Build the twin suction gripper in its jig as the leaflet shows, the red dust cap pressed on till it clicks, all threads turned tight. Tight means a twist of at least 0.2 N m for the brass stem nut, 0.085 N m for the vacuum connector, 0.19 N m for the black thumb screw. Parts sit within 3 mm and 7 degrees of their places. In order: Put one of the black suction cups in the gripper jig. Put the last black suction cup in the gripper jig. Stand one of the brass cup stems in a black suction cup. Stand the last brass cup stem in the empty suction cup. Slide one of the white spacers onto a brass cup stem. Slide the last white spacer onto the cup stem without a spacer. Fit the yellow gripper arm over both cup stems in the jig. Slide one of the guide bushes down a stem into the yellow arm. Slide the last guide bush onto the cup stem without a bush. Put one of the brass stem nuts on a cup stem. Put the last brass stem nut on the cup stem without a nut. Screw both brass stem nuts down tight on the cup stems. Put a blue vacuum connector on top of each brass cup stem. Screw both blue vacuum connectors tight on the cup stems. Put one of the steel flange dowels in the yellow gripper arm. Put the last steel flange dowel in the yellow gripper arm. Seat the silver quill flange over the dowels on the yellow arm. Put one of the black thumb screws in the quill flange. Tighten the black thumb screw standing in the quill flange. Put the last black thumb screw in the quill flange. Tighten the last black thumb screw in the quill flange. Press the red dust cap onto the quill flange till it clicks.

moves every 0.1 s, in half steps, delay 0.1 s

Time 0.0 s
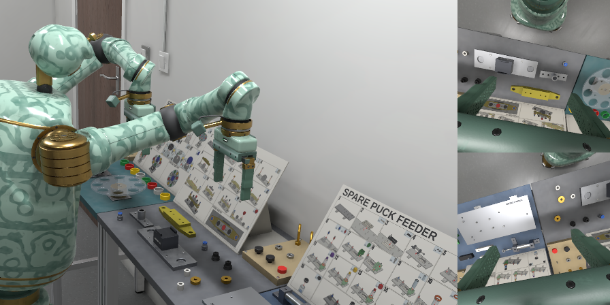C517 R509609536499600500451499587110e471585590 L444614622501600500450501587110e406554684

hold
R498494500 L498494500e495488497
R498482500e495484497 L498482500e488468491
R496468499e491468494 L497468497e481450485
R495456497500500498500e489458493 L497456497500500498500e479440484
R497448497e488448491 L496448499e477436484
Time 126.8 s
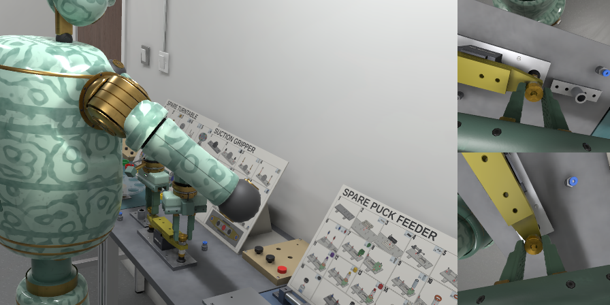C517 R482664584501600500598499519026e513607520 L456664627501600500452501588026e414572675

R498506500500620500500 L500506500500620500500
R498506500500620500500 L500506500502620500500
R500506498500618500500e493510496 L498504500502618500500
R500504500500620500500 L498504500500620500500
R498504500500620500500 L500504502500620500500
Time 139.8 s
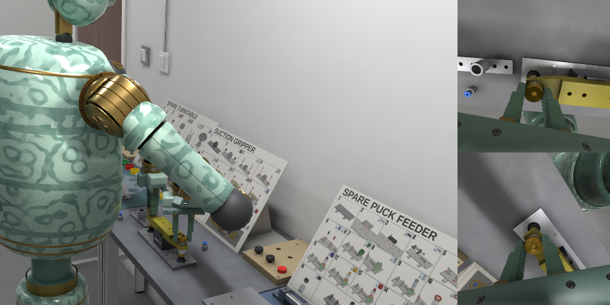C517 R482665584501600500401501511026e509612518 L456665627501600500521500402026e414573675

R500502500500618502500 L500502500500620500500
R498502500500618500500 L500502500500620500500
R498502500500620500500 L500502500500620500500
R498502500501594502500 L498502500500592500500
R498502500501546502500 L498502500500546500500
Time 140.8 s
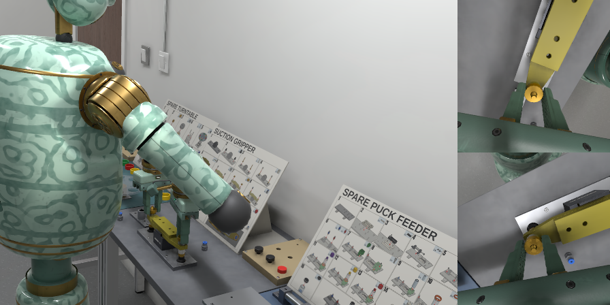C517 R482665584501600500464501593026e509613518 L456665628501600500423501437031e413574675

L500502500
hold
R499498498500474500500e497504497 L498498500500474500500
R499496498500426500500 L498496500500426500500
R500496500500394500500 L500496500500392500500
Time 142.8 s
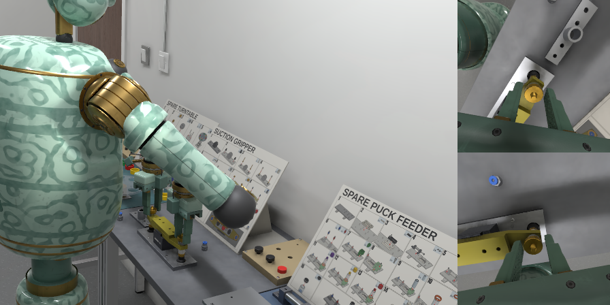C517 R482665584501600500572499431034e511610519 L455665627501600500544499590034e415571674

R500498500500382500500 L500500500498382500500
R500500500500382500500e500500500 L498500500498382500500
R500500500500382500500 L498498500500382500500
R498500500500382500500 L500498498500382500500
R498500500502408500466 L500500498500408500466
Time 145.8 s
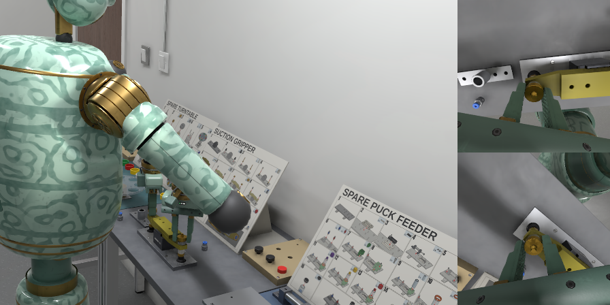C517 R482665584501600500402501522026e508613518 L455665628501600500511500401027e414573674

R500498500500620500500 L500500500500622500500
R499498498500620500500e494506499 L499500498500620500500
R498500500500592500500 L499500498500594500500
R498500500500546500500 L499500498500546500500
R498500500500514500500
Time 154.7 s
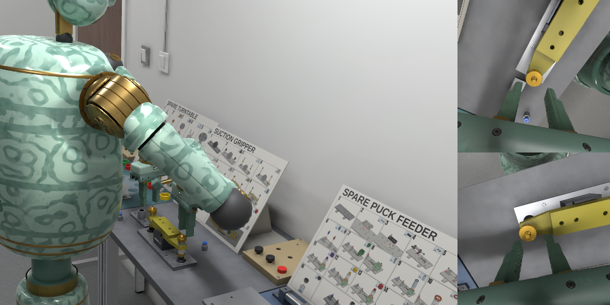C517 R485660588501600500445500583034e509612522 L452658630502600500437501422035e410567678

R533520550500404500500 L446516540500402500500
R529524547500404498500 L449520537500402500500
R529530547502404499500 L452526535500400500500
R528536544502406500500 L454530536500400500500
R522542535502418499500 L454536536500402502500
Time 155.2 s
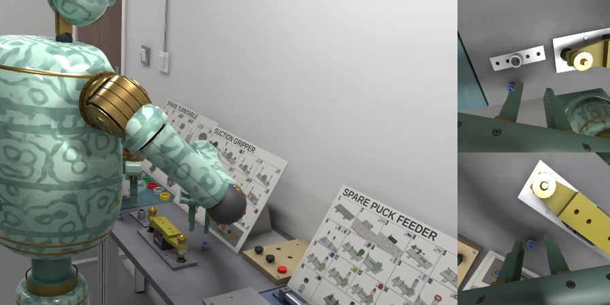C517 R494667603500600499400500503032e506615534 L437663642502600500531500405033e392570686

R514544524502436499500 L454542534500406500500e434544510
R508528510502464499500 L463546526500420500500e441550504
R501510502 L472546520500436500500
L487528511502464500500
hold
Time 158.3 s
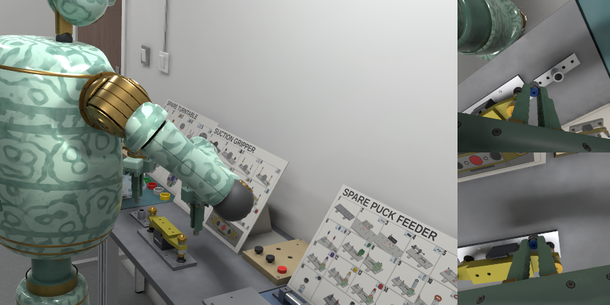C517 R490661596501600500562499422013e510611528 L444657637501600501519499598013e394575684

R486480476500400502500e506494485 L538476471498396500500
R484480475498400500500 L541480469500398500500
R483482471498402500500 L539496469500408500500
R481482468500402500500 L534510472498422500500
R480484466500406502500e500500477 L519510484499454498500
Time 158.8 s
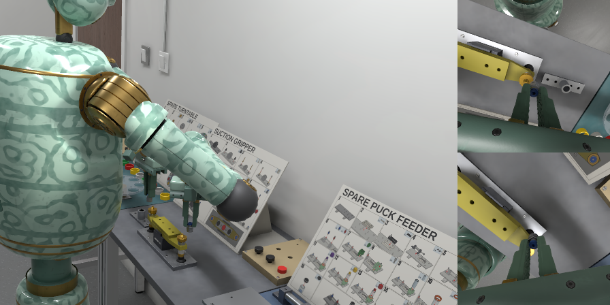C517 R486656589501600500600499504013e512609524 L454653629501600500434500575013e407571679

R479490468500414500500 L505504495500484498500
R485496480500448500500
R494498492498482500500
hold
hold
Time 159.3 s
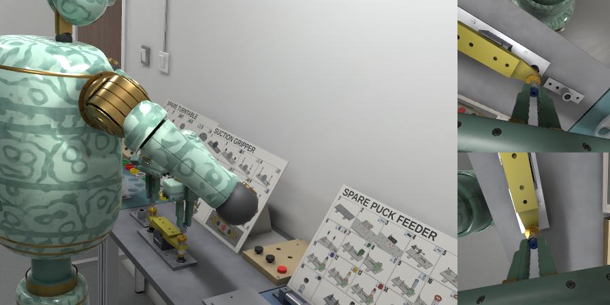C517 R483654584501600500586499552013e512609520 L456654627502600500425501566013e410572678

R498500501 L500502500
R494500500 L502504500
R496502501 L502506500500498500500
R498504500 L500508500
R498506500 L500508500500500500500
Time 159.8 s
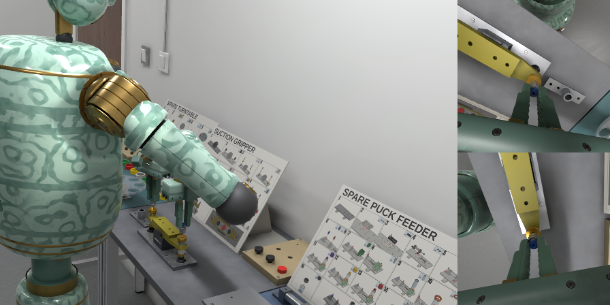C517 R482655584501600499586499551013e512609520 L456656628501600500424501565013e410573677

R498508500 L500506500
R500508500
R500506500
R500504500
hold
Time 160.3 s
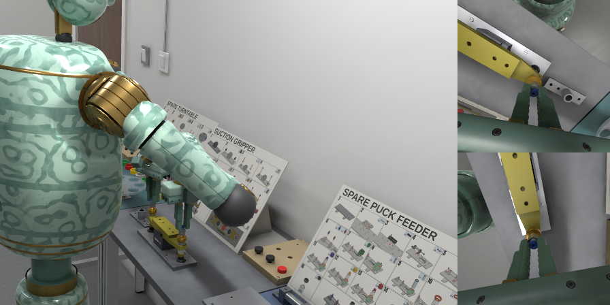C517 R482656584501600500586499551013e511610520 L456656628501600500424501565013e410573677

hold
R500504500500548500500 L500504500500550500500
R500504500502598500500e501500496 L500504498500598500500
R500504500500618500500 L500504498500618500500
R500504500500620502500 L500504498500620500500
R500504500500620500500e500500500 L500504498500620500500
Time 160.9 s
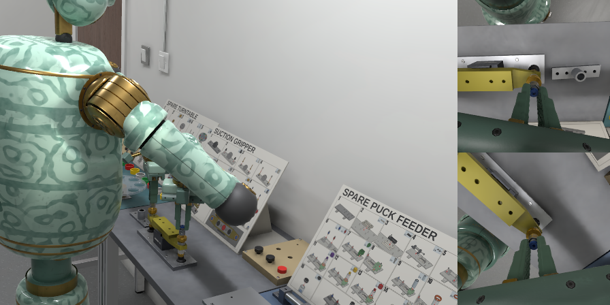C517 R482656584501600500599499486012e512609520 L456656628502600500483500598013e410574677

R500504500500620500500 L500506498500620500500
R500504500500620500500 L500506498502620500500
R500504500500620500500 L500504498502620500500
R500504500500620500500e500500502 L500504498500620500500
R500502500500620500500 L499504498500620500500
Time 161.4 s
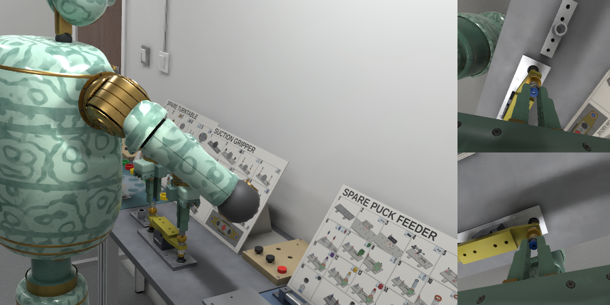C517 R482656584501600500532500405012e513608520 L456656628501600501580499560013e409576677

R500502502500620500500 L499504498500620500500
R500502502500620502500e501498502 L499504498500620502500
R500502502500620502500 L499504498500620502500
R500502502500620500500 L499504498500618500500
R500502500500620500500e500500500 L499504498498620500500
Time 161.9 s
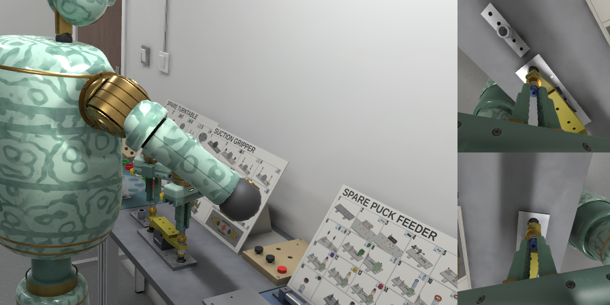C517 R482656584501600500422501438012e514606521 L456656628501600501583499445013e408579677

R502502500500620500500 L499504498500620500500
R502502500500620500500 L499504498500620500500
R502502500500620500500 L499504498500620500500
R502502500500620500500e500500498 L500504500500620502500
R500502500502620500500 L500504500500618502500
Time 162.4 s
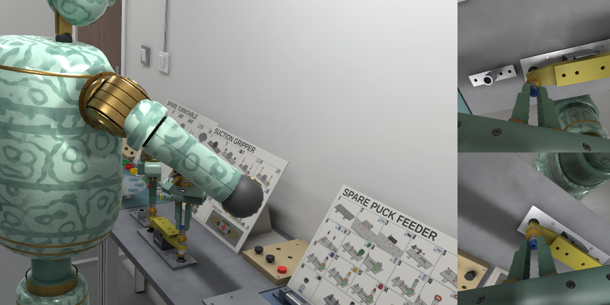C517 R482656584501600500409501542012e515605521 L456656628501600500488500401013e407581677

R500504498502622500500 L500504500500620500500
R500502498500612500500 L500504500500612500500
R500502498498572500500 L500504500500572500500
L500504500500526500500
hold
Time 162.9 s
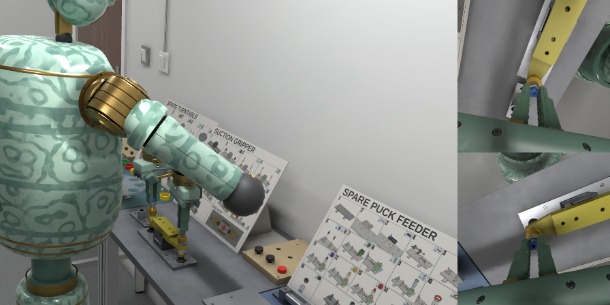C517 R482657584501600500463501593012e515604521 L456656628501600500423501436013e406582677

hold
R502502500500502500510 L500504500500500500510
hold
hold
hold
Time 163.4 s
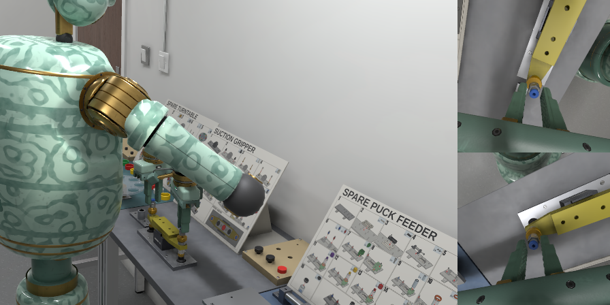C517 R482657584501600500464501593022e515604521 L456657628501600500423501436023e406582677

R498498500500474500500 L498498500500474500500
R498498500500426500500e497506497 L498496500500428500500
R500496500500392500500 L498496500500394500500
R500494500500382500500 L499496498500382500500
R500496500500382500500e497506497 L499496498500382500500
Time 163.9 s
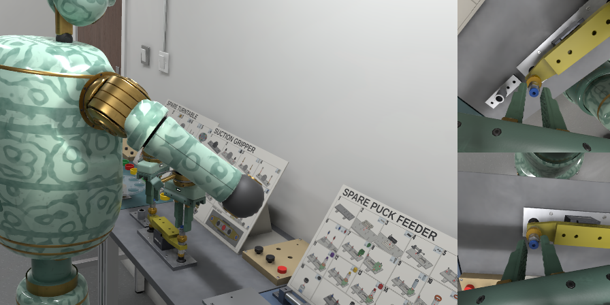C517 R482656584501600500419501558022e515605521 L456656628501600500470501405023e406581677

R498498500500382500500 L498498500500382500500
R498500500500382500500 L498498500500382500500
R500500500500382500500e494506499 L500498500500382500500
R500500500500382500500 L500500500500382500500
R500498500500382498500 L500500500500382500500
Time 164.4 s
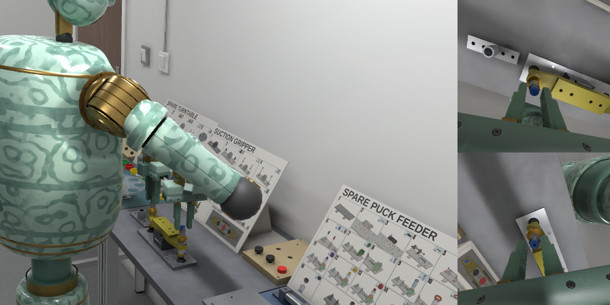C517 R482656584500600500412500453022e514606521 L455656628501600500572499431023e408578678

R498500500500380498500e496508499 L498500500500380500500
R498500500500380500500 L498500500500380500500
R498500500500382500500 L500500500500382500500
R500498500500382500500e495508497 L500498500500382500500
R500498500500382500500 L500498500500382500500
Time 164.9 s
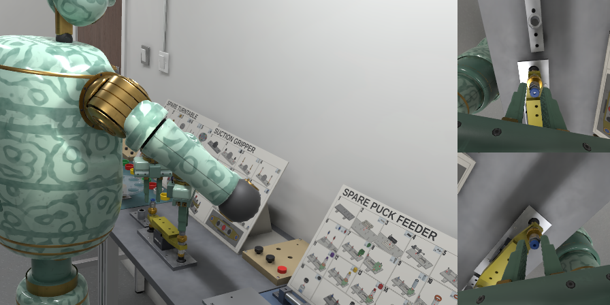C517 R482656584501600500503500400022e513607520 L455656628501600500594499534023e409576677

R500500500502382500500 L498500500500382500500
R500500500502382500500 L498500500500380500500
R499500498500382498500e492508498 L500498498500382500500
R500498500500382498500 L500498498500382500500e502498499
R500500500500382500500 L498500500500382500500
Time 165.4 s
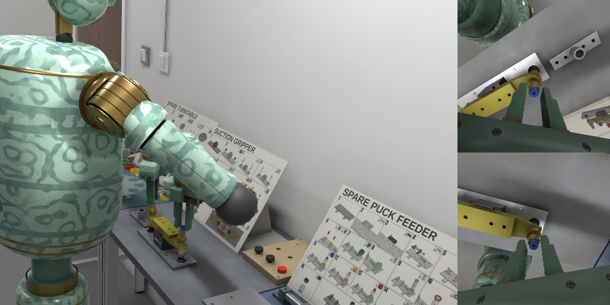C517 R482656584501600500595499468022e511610520 L456656627501600500501500600023e410574677

R498500500500380500500 L498500500498380500500
R498500500500382500500e493510496 L500500500500382498500
R500500500500408500478 L500500500500408500478
R500498500500454500500 L500498500500454500500
hold
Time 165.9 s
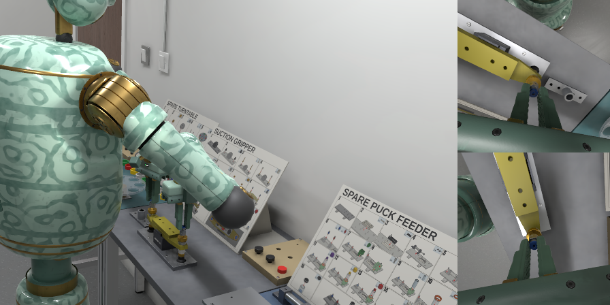C517 R482656585501600500586500551012e510611520 L455656627501600500424501565012e411572677

hold
R500500498500528500500 L498498500500528500500
R500500498500574500500 L498500500500574500500
R500502498500606500500e502498499 L498502500500606500500
R500502498500618500500 L500502500500618500500
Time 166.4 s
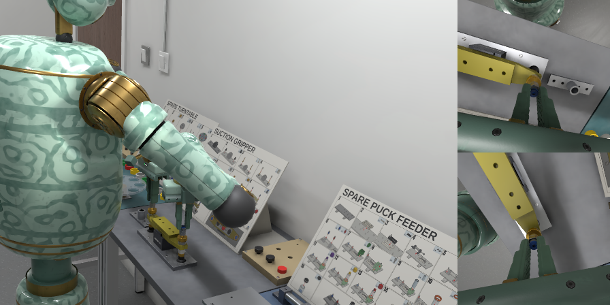C517 R482656585501600500600499508012e511610520 L455656628501600500461501592012e410573677

R500502498500620500500 L500502500500620500500
R500502498500620500500e502496500 L498502500502620500500
R499502498498618500500 L498502500502618500500
R498504500498620501500 L499502498502618500500
R498504500500620502500e502498500 L499502498500618500500
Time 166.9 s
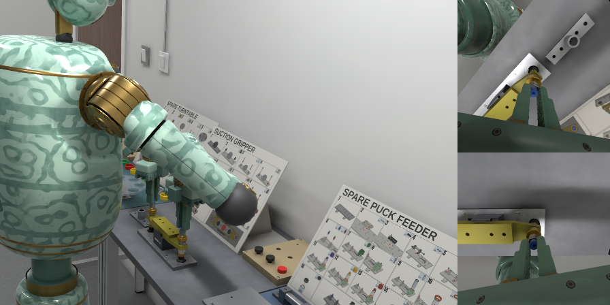C517 R482656584501600500551500414012e512609520 L455656628502600501566499575012e409575677

R498502500500618500500 L499502498500618502500
R498502500500620500500 L499502498500620502500
R498502500500618502500e502498500 L499502498500618500500
R498502500500618502500 L499502498500618500500
R498502500500620500500 L499502498500620500500
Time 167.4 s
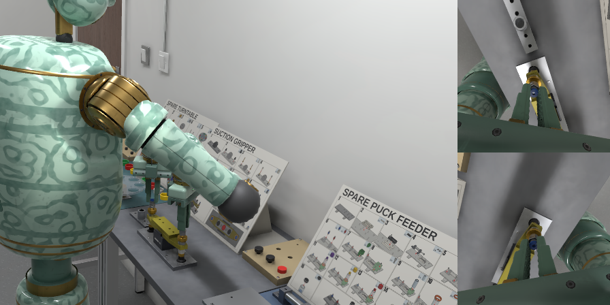C517 R482656584501600500446501416012e513607520 L455656628501600500597499475012e408577678

R498502500500620500500e500498502 L499502498500618500500
R498502500500620500500 L499502498500618500500
R498502500500618502500 L500502500500618500500
R500502500500618502500 L500502500500620500500
R500502500500618500500e500500500 L498502500500620500500
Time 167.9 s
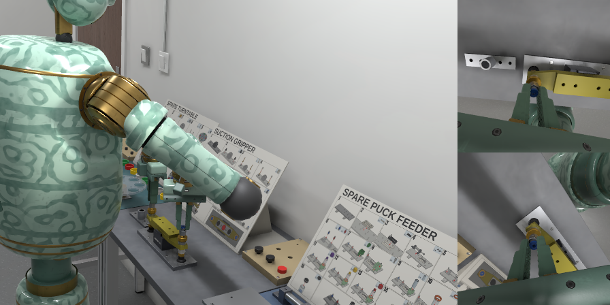C517 R482656584501600500400501500012e514606520 L455656628501600500531500405012e407579678

R500502500500620500500 L498502500500618500500
R500502500500620500500 L500502500502618500500
R500504500500620500500 L500502500502620500500
R500502500500592500500e500502498 L500502500500592500500
R500502500500546500500 L500502500500546500500
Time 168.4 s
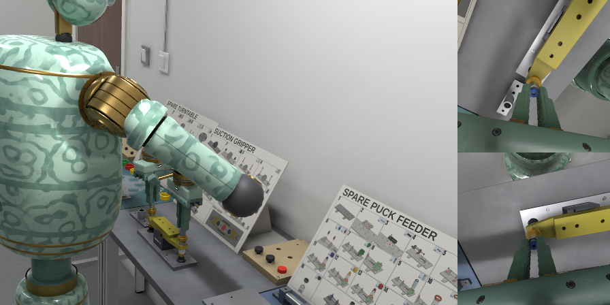C517 R482656584501600500454501589012e515605521 L455656627501600500430501428012e407581677

hold
hold
R500502498500500500510 L500502500500498500510
hold
R500502500
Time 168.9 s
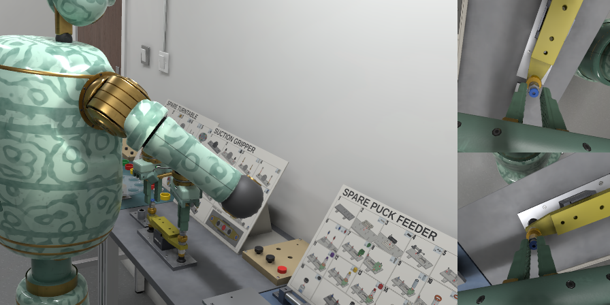C517 R482656584501600500464500593012e515605521 L455656628501600500423501437022e406581677

hold
hold
hold
R500500500500492500500 L498500500500492500500
R500498500500450500500 L498498500500452500500
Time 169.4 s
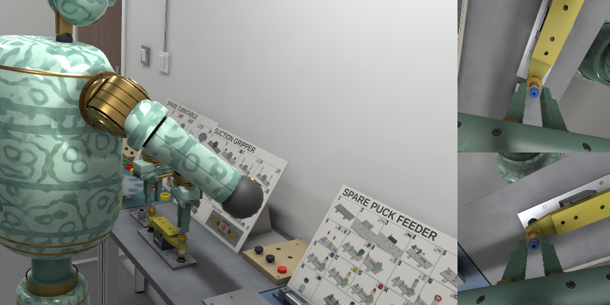C517 R482657584501600500464501593022e514605521 L455657627501600500423501436022e406581677

R500496500500406500500 L500496500500406500500
R498496500500386500500 L500496500500386500500
R499498498500382500500e495508497 L500498500500382500500
R500498500500380500500 L500498500500380500500
R500500500500382500500 L498498500500382500500
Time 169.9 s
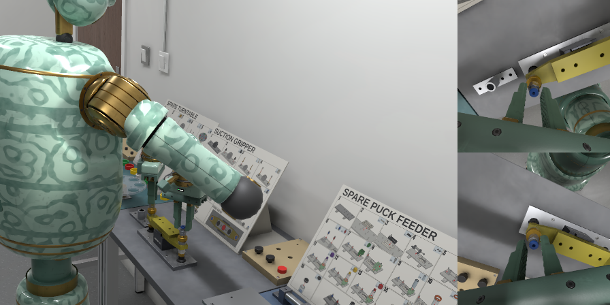C517 R482656584501600500404501529022e514606521 L455656628501600500503500400022e407580678

R500500500500380498500 L498500500500382500500
R500500500500380498500e495508497 L500500500500380500500
R500498500500382500500 L500500500500382500500
R498500500500382500500 L500500500500382500500
R500500500500382500500e495508497 L500498500500382500500
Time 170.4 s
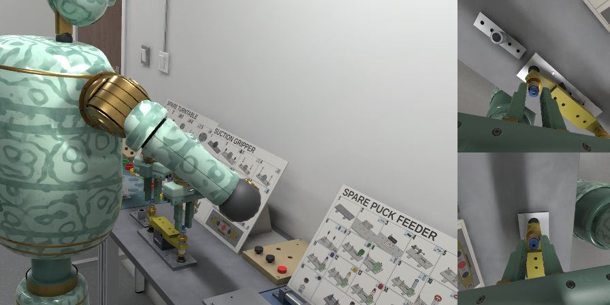C517 R482656584501600500432501427022e513607520 L455656628501600500591499458022e408577678

R498500500500382500500 L500498500500382500500
R498498500500382500500 L498500500500382500500
R498500500500382500500e495508497 L498500500500382500500
R500500500502382500500 L498500500500382500500
R500500498502382499500 L500498498500382500500e502498500
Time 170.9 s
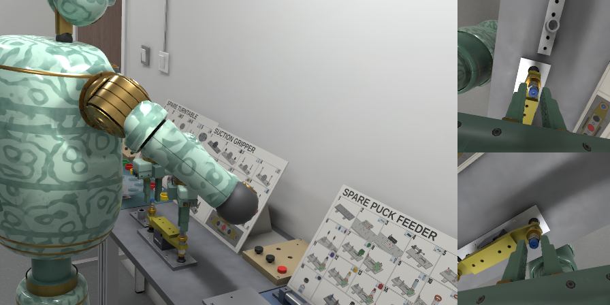C517 R482656584500600500535500406022e512609520 L455656628501600500578499563022e409575677

R500498498500382498500 L500498498500382500500
R500498500500380500500e494508500 L500500500498380500500
R500498502500380500500 L500500500498380500500
R498500500500382500500 L498500500500382500500
R500500500500382500500 L498498500500382500500
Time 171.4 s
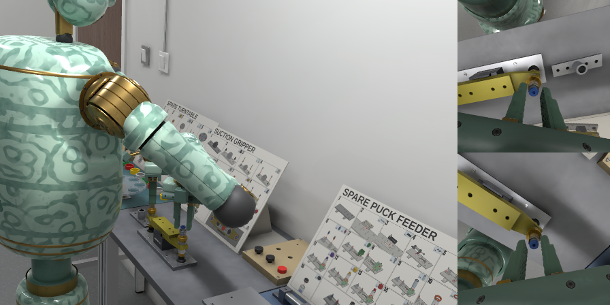C517 R482656585501600500600499501022e511611520 L455656628501600500468500595022e410573677

R500500498502390500478e491510496 L500498500500388500478
R500500500502430500500 L500498500500430500500
R498500500 L500500500500476500500
R500500500500496498500
R500500500500508500500 L500500500500508500500
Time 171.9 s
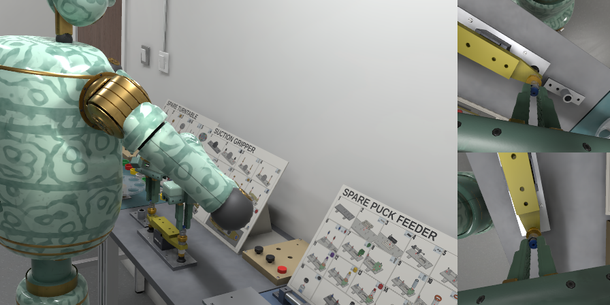C517 R482656584501600500586499552012e510612519 L455656628501600500424501565012e411572677

R500500500500550500500 L498502500500550500500
R500502500500594500500 L498502500500594500500
R500502500500614500500e502496500 L500504500500614500500
R498504500500618500500 L500504500500618500500
R498504500500618500500 L500504500500620500500
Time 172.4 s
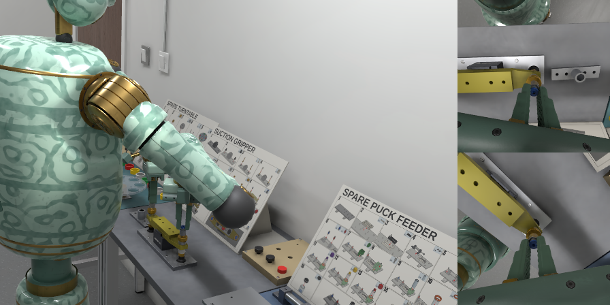C517 R482656584501600500599499486012e511611519 L455656628501600500482500598012e410573677

R500504500500618502500e502498500 L500504500502620500500
R500504500500618502500 L498504500502620500500
R500504498500620500500 L500504500500620500500
R500504498500620500500e502498500 L500504500500620500500
R500504498498618501500 L500504500500618500500
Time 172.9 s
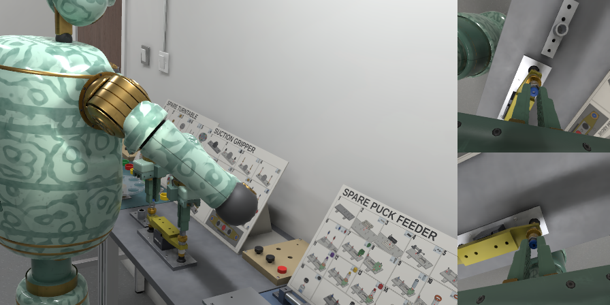C517 R482656585501600501520501402012e512609520 L455656627502600500586499551012e409576677

R500504498498618501500 L500504500502620500500
R500504498500618500500e500498500 L500504500502620500500
R500504498500620500500 L500504500500620500500
R500504498500618502500 L500504500500620500500
R500504498500618502500e500498502 L500504500500620500500
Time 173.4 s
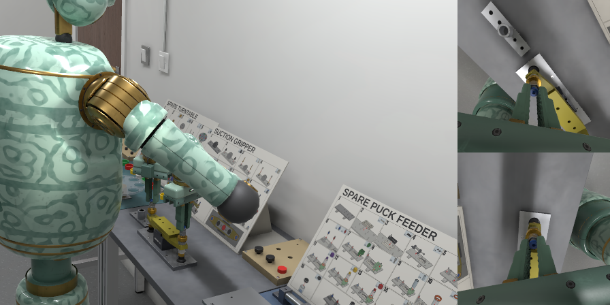C517 R482656585501600501428501430012e513608520 L455656628501600500589499455012e408577677

R500504498498618501500 L500504500500620500500
R500504498498618500500 L500504500500620500500
R500504498500618500500e500500500 L500504500500620500500
R500504498500620500500 L500504500500620500500
R500504498500618502500 L500504500500618500500
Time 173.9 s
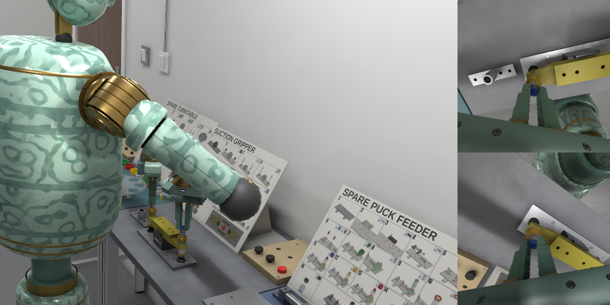C517 R482656585501600500406501533012e514607521 L455656628501600500499500400012e407579678

R500504498500618502500 L500504498500620500500
R500504498500612500500e500500500 L500504498500612500500
R500504498500570500500 L500504498500570500500
L499504498500526500500
R500504498500504500500
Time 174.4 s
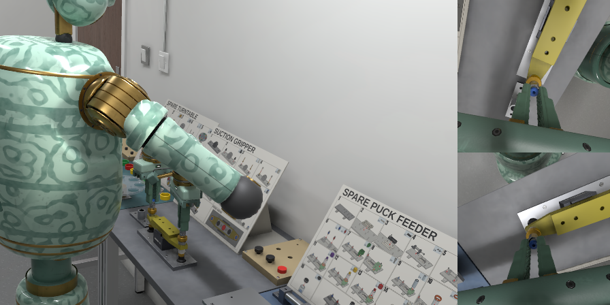C517 R482656585501600500464500593012e514606521 L455656628501600500423501436012e407581678

hold
hold
R500504498500498500510 L500504498500500500510
hold
hold
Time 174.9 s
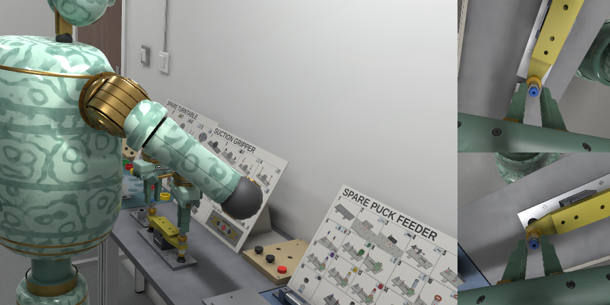C517 R482657584501600500464500593022e514606521 L455657628501600500423501436022e407581677

R498498500500500500500
R498498500500492500500 L498498500500494500500
R498498500500452500500 L498498500500454500500
R500498500500410500500e496504501 L500498500500410500500
R500496500500388500500 L500498500500388500500
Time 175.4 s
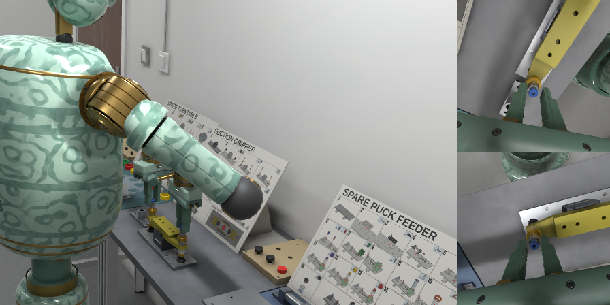C517 R482657584501600500443500582022e514606520 L455657627501600500440501420022e407581677

R498498500500384500500 L500496500500384500500
R500498500500386498500e496506501 L498498500500384500500
R500500500500386498500 L498500500500386500500
R498500500500384500500 L500500500500386498500
R498500500500384500500e494506499 L500498500500384498500
